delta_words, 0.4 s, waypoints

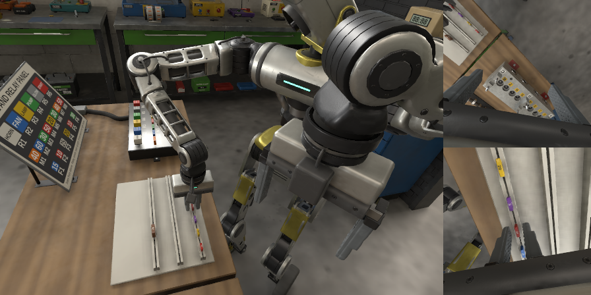R -41 618 488, 0 100 0, -96 0 -27, 20. L 123 266 198, 0 100 0, 75 0 -66, 110. Base. Camera 634, 5 62 78, 100 -8 0

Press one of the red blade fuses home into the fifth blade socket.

R up 4 ccw 1 close 20 L right 0 B500500501
